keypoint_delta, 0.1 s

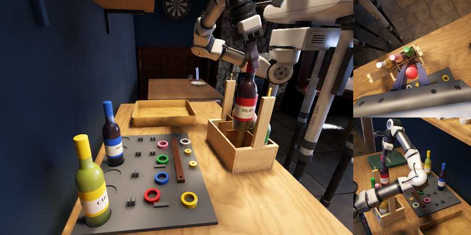R 227 60 546, 37 93 -3, -8 0 -100, 25. Base. Camera 427, 1 40 92, 100 -2 0

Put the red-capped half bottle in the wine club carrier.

R506499498497500477503500527
